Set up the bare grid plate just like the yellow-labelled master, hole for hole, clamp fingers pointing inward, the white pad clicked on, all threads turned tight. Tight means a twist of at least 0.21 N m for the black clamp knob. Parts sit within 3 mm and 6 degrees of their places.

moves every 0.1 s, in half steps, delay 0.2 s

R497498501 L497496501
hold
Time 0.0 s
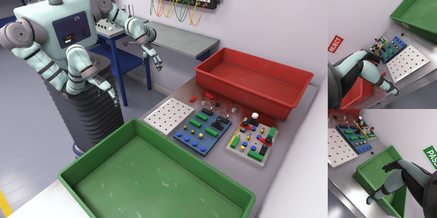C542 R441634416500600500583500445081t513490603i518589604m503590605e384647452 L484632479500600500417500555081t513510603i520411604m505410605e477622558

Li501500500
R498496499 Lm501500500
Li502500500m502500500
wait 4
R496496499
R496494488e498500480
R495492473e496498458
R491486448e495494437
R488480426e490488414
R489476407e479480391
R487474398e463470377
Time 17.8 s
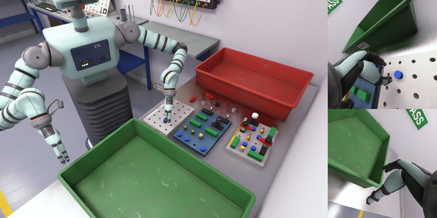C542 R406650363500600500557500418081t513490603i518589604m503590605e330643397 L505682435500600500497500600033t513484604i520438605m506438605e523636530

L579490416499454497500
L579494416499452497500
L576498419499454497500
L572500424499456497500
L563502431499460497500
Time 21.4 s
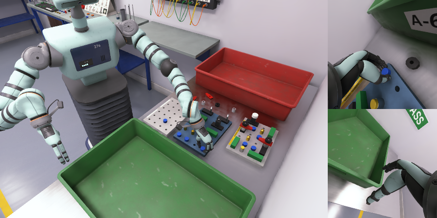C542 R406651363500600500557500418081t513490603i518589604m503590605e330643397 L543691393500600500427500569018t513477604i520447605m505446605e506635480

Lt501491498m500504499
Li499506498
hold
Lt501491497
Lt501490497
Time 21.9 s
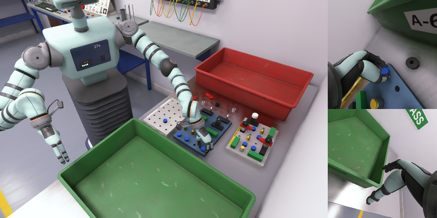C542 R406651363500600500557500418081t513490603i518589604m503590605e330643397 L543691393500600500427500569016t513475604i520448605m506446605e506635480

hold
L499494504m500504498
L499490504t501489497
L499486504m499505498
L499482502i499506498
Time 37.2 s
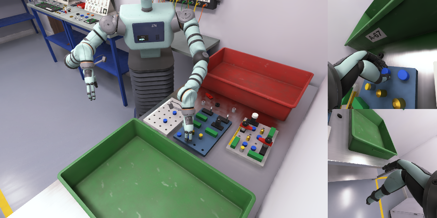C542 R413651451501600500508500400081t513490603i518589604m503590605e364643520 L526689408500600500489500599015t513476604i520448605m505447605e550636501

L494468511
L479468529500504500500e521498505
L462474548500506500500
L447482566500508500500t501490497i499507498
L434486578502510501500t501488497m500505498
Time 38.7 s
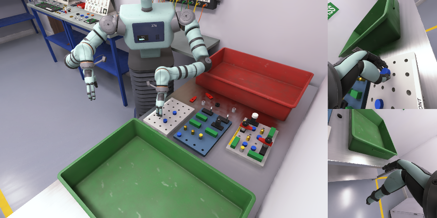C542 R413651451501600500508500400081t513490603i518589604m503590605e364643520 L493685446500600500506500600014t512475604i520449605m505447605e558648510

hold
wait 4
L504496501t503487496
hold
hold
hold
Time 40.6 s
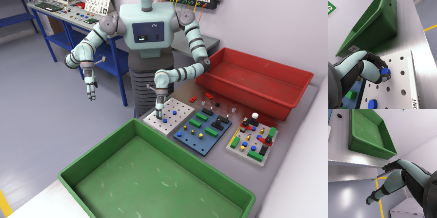C542 R413651451501600500508500400081t513490603i518589604m503590605e364643520 L492690446500600500506500600014t513475604i521449606m505447605e557650511

L501502503
hold
hold
Lt500492498i499505498m500503498
Lt500499500i500501500m500501500
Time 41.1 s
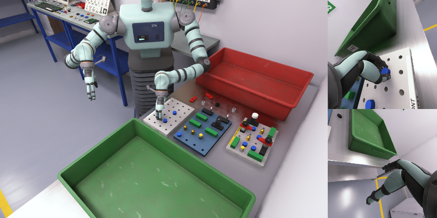C542 R413651451501600500508500400081t513490603i518589604m503590605e364643520 L492691446500600500506500600014t513475604i521449606m505447605e556651512

Lt500501500i500499500m500499500
Lt500501500i500498500m500498500
Lt500502500i500498500m500498500
Lt500502500i500497500m500497500
Lt500504500i500496500m500496500
Lt500502500i500495500
hold
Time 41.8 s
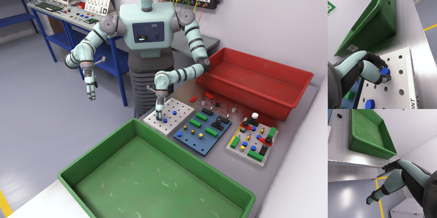C542 R413651451501600500508500400081t513490603i518589604m503590605e364643520 L492691446500600500506500600021t513478604i521446606m505444605e556651512

Li499498500
Lt500502500i499497500m501497500
L502492501
L502484501t500502500
L502470501
L508460494t500502500i500498500m500498500
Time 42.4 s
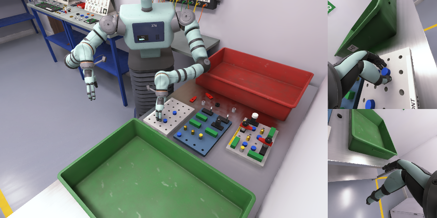C542 R413651451501600500508500400081t513490603i518589604m503590605e364643520 L492691446500600500506500600029t513481604i520440606m505440605e556651512

L520454480t500502500
L538456458
L558466433
L569480420
L572490417
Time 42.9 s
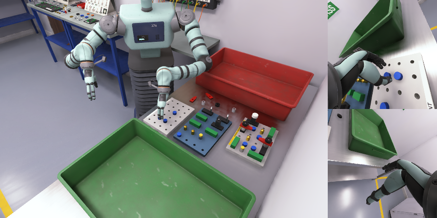C542 R413651451501600500508500400081t513490603i518589604m503590605e364643520 L497682441500600500506500600033t512483604i520437606m506437605e558646509

L565498423
L554502437
L542504453
L526506473
L513506488
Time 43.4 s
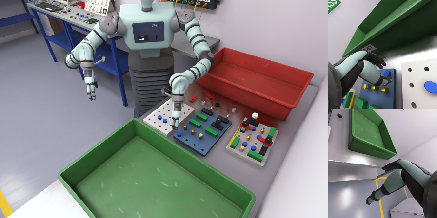C542 R413651451501600500508500400081t513490603i518589604m503590605e364643520 L514680420500600501506499600034t512484604i520437606m506437605e558638504

L508504496
hold
hold
hold
Le500488494
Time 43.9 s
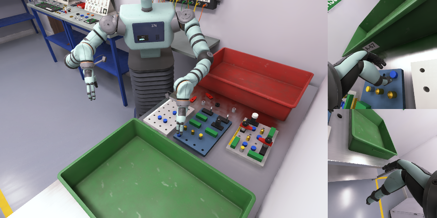C542 R413651451501600500508500400081t513490603i518589604m503590605e364643520 L518682415500600500506500600034t512484604i520437606m506437605e557637503

Le506474489
L501496503e508466488
Le507462487
Le504468489
hold
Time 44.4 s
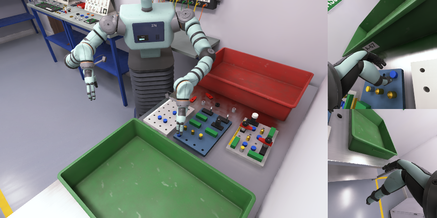C542 R413651451501600500508500400081t513490603i518589604m503590605e364643520 L518682415500600500506500600034t512484604i520437606m506437605e559632502

hold
hold
hold
L501506503
L499516504
L499526504500502500500
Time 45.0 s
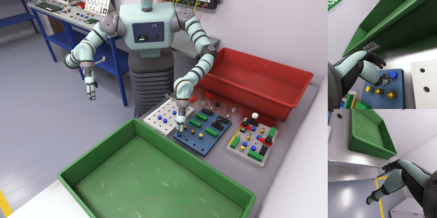C542 R413651451501600500508500400081t513490603i518589604m503590605e364643520 L518682415500600500506500600034t512484604i520437606m506437605e560628501

L499532504
L501528504
L501518504t500497500i500504500m500503500
L501508503t500495500i500506500m500505500
L501502503
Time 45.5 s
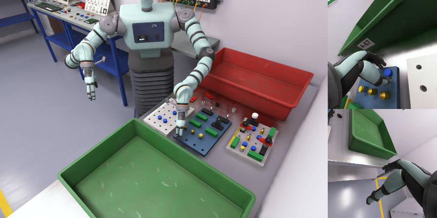C542 R413651451501600500508500400081t513490603i518589604m503590605e364643520 L517689415500600500507500600034t512484604i520437606m506437605e558632501

Lm500501500
Lt501493499i500504499m500503499
Lt500497500i500503500m500504500
Lt500497500i500506500m500505500
Lt500503500m500504500
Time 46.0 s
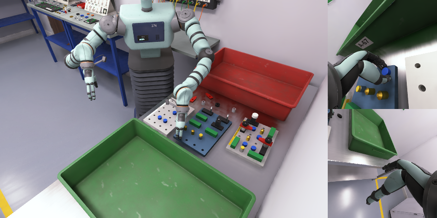C542 R413651451501600500508500400081t513490603i518589604m503590605e364643520 L517691415500600500507500600023t513478604i520444606m506441605e557633501

Li500501499m500505500
L501498503m500505500
Li500501499m499500500
Lt500494499i500505499m500501499
Lt501490498i499507499m500503498
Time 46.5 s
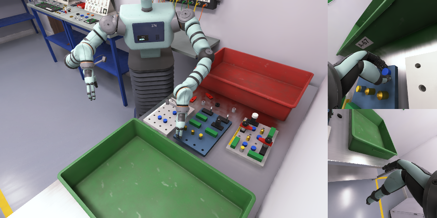C542 R413651451501600500508500400081t513490603i518589604m503590605e364643520 L517691415500600500507500600019t513479604i520447605m506448605e557633501

Lt500494499i499504500m500502499
Lt501494499i499504499m500503499
Lt501493499i499505499
Lt501492498i499506498
Lt501491498m499504498
hold
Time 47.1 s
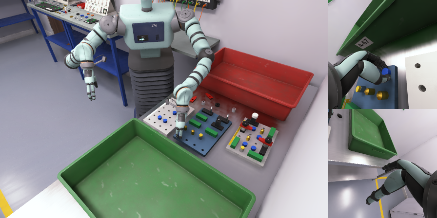C542 R413651451501600500508500400081t513490603i518589604m503590605e364643520 L517691415500600500507500600016t513477604i520449605m506448605e557633501

L501494503
L501490503t501491498
L501486503t501490498i499506498
L501482504
L501480504t501490497
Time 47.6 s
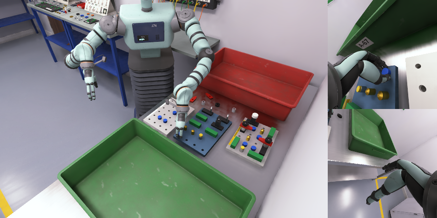C542 R413651451501600500508500400081t513490603i518589604m503590605e364643520 L517690415500600500507500600016t513477604i520449605m505448604e557632501

L501478504
L500472506t501489497i499507498
L501468515
L499468540e535488510
L496472566t501488497e550490520
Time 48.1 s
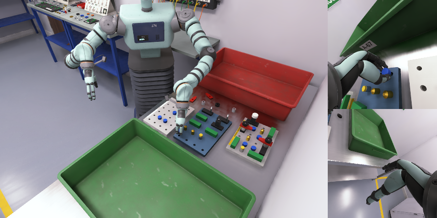C542 R413651451501600500508500400081t513490603i518589604m503590605e364643520 L517685416500600500507500600015t513477604i520449605m505448604e559630501

L493480591e558498529
L491488609i498508497e560506534
L490494617e555508536
L491500620e547508536
L491504616
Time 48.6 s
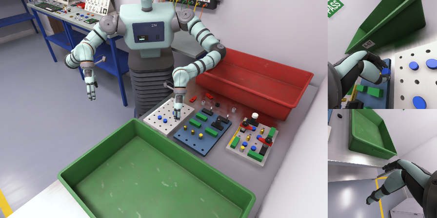C542 R413651451501600500508500400081t513490603i518589604m503590605e364643520 L515680438500600499507501600015t512476604i520449605m505448604e574629508

L492508607
L492514588
L493520568
L496520541
L500516519
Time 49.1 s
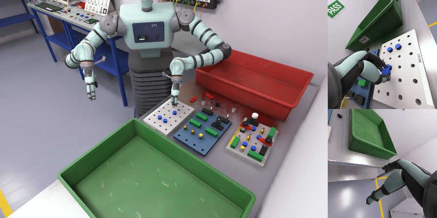C542 R413650451501600500508500400081t513490603i518589604m503590605e364643520 L513682465500600499507501600015t512476604i520449605m505448604e584633517

L499510508
hold
hold
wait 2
L499500502
L497504503
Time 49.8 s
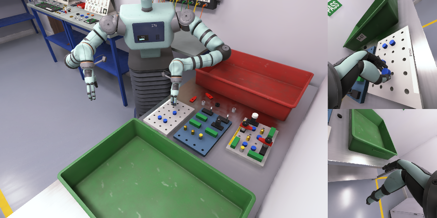C542 R413651451501600500508500400081t513490603i518589604m503590605e365643520 L513686469500600500507500600015t512476604i520449605m505448604e585636519

L495506502
L497508501
L499508502
L501508503
L501508503
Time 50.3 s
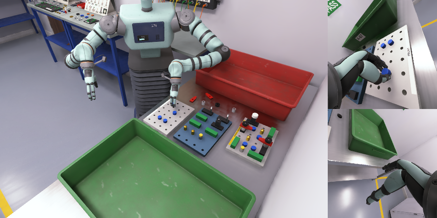C542 R413651451501600500508500400081t513490603i518589604m503590605e365643520 L512688469500600500507500600015t512476604i520449605m505448604e584637519

L501508503t502488497m501503500
L501510503500498500500
L501510503
hold
hold
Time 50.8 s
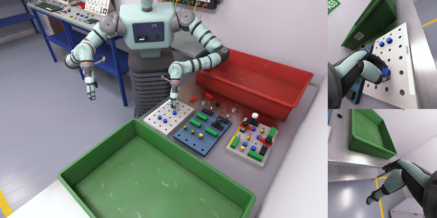C542 R413651451501600500508500400081t513490603i518589604m503590605e365643520 L512691469500600500506500600015t512476604i520449605m506447605e583639520

Li499509497m499505498
hold
Lt502491498i499507498m500504499
Lt501497499i499503499m500501499
Lt500501500i499499500m501499500
Lt500501500i500499500m500499500
Lt500502500i500498500m500498500
Lt500502500i500498500m500497500
Lt500504500i500497500m500496500
Lt500502500
Li500496500
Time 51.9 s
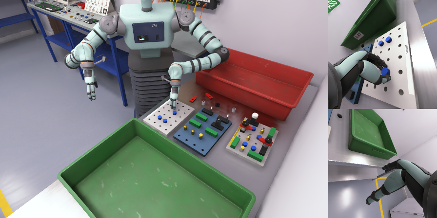C542 R413651451501600500508500400081t513490603i518589604m503590605e365643520 L512691469500600500506500600021t512478604i520446606m506444605e583639520

Lt501500500
Lt501501501i500497500m500498500
L499494502t501502501i500497500m500497500
L499488502t500502500
L502474501
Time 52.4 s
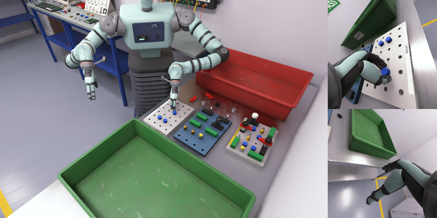C542 R413651451501600500508500400081t513490603i518589604m503590605e365643520 L512691469500600500506500600027t512481604i520441606m506441606e583639520

L503462497t500499500i500501500m500501500e506474489
L512454479t500499500
L522452455
L534460427
L545470403
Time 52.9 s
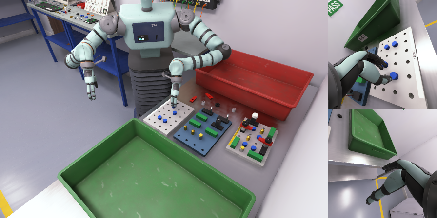C542 R413650451501600500508500400081t513490603i518589604m503590605e365643520 L513683466500600500506500600029t513481605i520440606m506440606e584634518

L549482392
L550490390
L549496392
L547500398
L541502415
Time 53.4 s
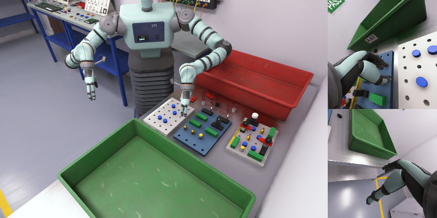C542 R413651451500600500508500400081t513490603i518589604m503590605e365643520 L526678438500600501506499600028t513481605i520441606m506440606e582627513

L532506435
L522508457496502499500
L512508479
L505504491498500499500
L503502497
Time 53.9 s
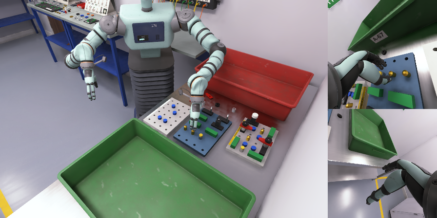C542 R413651451500600500508500400081t513490603i518589604m503590605e364643520 L534680419500600500507500600028t513481605i520441606m506440606e573627506

hold
hold
hold
hold
L501506504
L501516504
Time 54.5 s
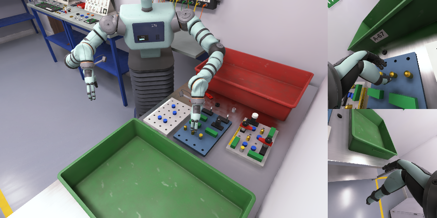C542 R413651451501600500508500400081t513490603i518589604m503590605e364643520 L535681418500600500507500600028t513481605i520441606m506440606e572627506

L499526504
L499530504e488510498
L501526504500498500500
L501518503t500497500i500504500m500504500
L501510503t500495500i500505500m500506500
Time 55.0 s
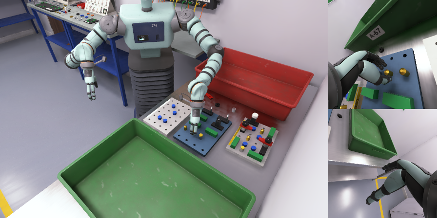C542 R413651451501600500508500400081t513490603i518589604m503590605e364643520 L534687418500600500506500600028t513481605i520441606m506440606e571630506

L501502503t500495500
L499498504t500496499m500502499
Lt501493498i500504499m500503498
Lt500497500i500506500m500505500
Lt500498501m500504501
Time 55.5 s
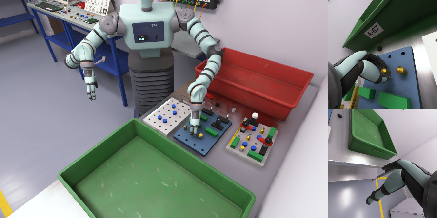C542 R413651451501600500508500400081t513490603i518589604m503590605e364643520 L534690418500600500506500600017t513476604i520446606m506446605e570631506

Lt499504501i500505500m500499501
L501498503i500506500
Lt500497499i500502499m500503499
Lt501491498i499503498m500506498
hold
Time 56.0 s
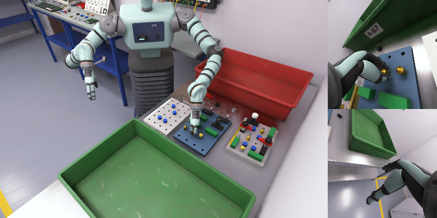C542 R413651451501600500508500400081t513490603i518589604m503590605e364643520 L534690418500600500506500600014t513476605i520453606m506447605e570631506

Lt500494499m500503499
Lt500494499m499504499
Lt500493498i499503499
Lm499505498
Lt500492498i499504499
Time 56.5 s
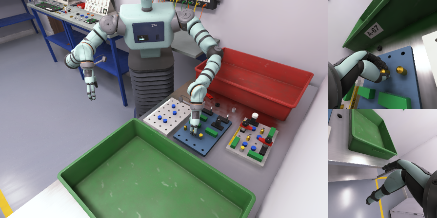C542 R413651451501600500508500400081t513490603i518589604m503590605e364643520 L534690418500600500506500600009t513473604i520453605m505449605e570631506

Lm500506498
L501494503t500491498
L501492503t500491497
L501488503m500506497
L499484502
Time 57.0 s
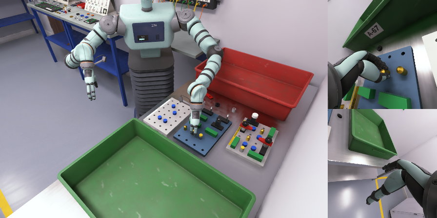C542 R413651451501600500508500400081t513490603i518589604m503590605e364643520 L534690418500600500506500600009t513473604i519453605m505450606e570631506

L499482502t500490497
L501480503
L497478503
L487476502
L466476501500496500500t500489497
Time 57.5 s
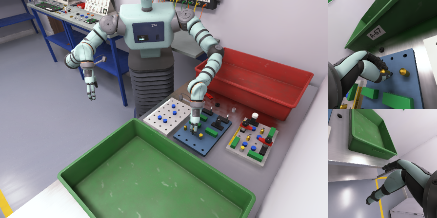C542 R413651451501600500508500400081t513490603i518589604m503590605e364643520 L534686418500600500506500600008t513473604i519454605m505450605e571629506

L441480505500492500500m500507497
L429486521500488500500
L430492547500484500500
L437494575500482500500
L447496596500480500500e509512510
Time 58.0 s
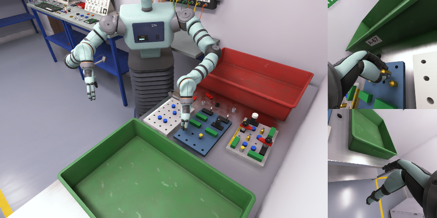C542 R413651451501600500508500400081t513490603i518589604m503590605e364643520 L521682421500600500498500600008t512473604i519454605m506450605e566629503

L451498603500478500500e506514508
L449500601502478501500
L450504586503482499500
L456506565503486499500
L467508546502490501500
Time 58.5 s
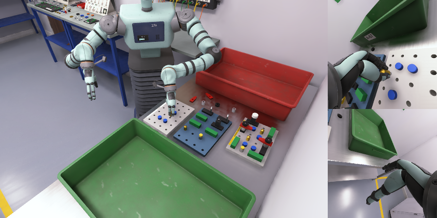C542 R413651451501600500508500400081t513490603i518589604m503590605e364643520 L506682446500600499479501598008t512473604i519454605m506450605e568633506

L480508527502494501500
L490506516501496498500
L497504508501498498500
hold
hold
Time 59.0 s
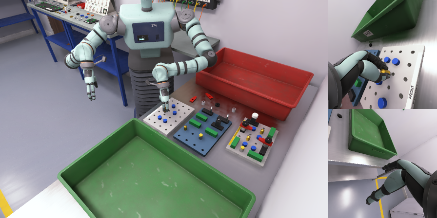C542 R413651451501600500508500400081t513490603i518589604m503590605e365643520 L499684454500600500472501596008t512473604i519454605m506450605e563637506

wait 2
L499498502
L497502501i500502499m499508496
L496506501
L497508501
L502508501
L502508501t500492497i500501500m499506497
